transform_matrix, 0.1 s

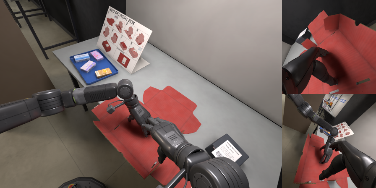R 461 -76 206, 7 20 -98, 31 93 21, 96, tips 15 -12 123, 21 106 124, 4 106 126, -13 107 122, -28 104 102. L 534 44 16, 0 -2 -100, -9 100 -2, 96, tips 15 9 123, 21 -106 124, 4 -106 125, -13 -107 122, -28 -104 102. Base. Camera 295 -118 635, 50 38 -78, 71 -70 11
right matrix: -0.949 0.308 0.066 0.461 0.315 0.928 0.199 -0.076 0.000 0.210 -0.978 0.206; gripper: 0.096; thumb: 0.015 -0.012 0.123; index: 0.021 0.106 0.124; middle: 0.004 0.106 0.126; ring: -0.013 0.107 0.122; little: -0.028 0.104 0.102
left matrix: -0.995 -0.095 0.004 0.534 -0.095 0.995 -0.017 0.044 -0.002 -0.017 -1.000 0.016; gripper: 0.096; thumb: 0.015 0.009 0.123; index: 0.021 -0.106 0.124; middle: 0.004 -0.106 0.125; ring: -0.013 -0.107 0.122; little: -0.028 -0.104 0.102
base: 0.000 0.000 0.000

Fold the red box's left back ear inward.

right matrix: -0.925 0.377 0.057 0.468 0.381 0.911 0.157 -0.076 0.007 0.167 -0.986 0.194
left matrix: -0.994 -0.112 0.010 0.543 -0.112 0.993 -0.020 0.051 -0.008 -0.021 -1.000 0.038; thumb: 0.015 0.010 0.123; middle: 0.005 -0.100 0.127
